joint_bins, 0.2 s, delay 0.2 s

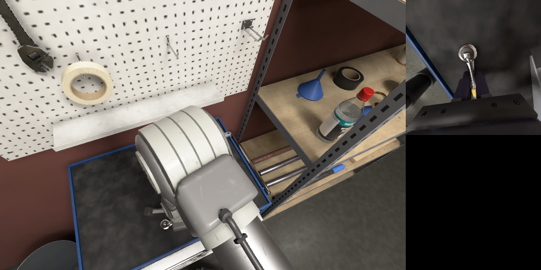R joints -56 72 0 107 2 1 111, 256 331 977, 0 0 -100, 84 55 0, 15. Torso joints 471. Camera 116 238 1766, 54 16 -83, 35 -93 5

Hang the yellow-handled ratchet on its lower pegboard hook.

125 106 124 141 125 135 122 0 128
